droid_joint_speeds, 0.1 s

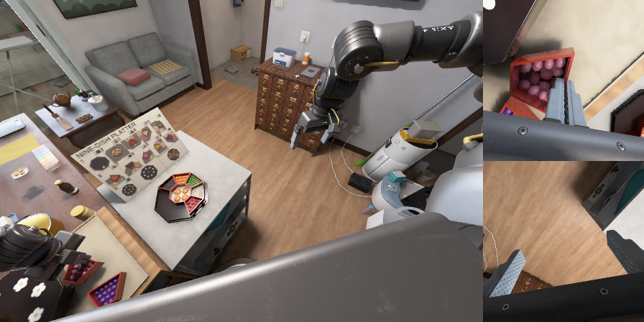R joints 121 49 -119 120 -76 15 158, 454 -343 364, 0 0 -100, 0 100 0, 110. L joints 84 78 -113 126 -66 -18 20, 312 461 164, 1 0 -100, 91 -41 0, 2. Torso joints 823. Base. Head -14 52. Camera 124 -17 771, 59 -15 -79, -24 -97 0

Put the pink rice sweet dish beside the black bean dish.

[-0.01, -0.02, 0.00, -0.03, 0.00, 0.01, -0.01, 0.00, 0.28, -0.21, 0.25, 0.04, -0.43, 0.37, 0.78, 1.00, -0.001, 0.000, 0.000, 0.00, 0.00, 0.00]
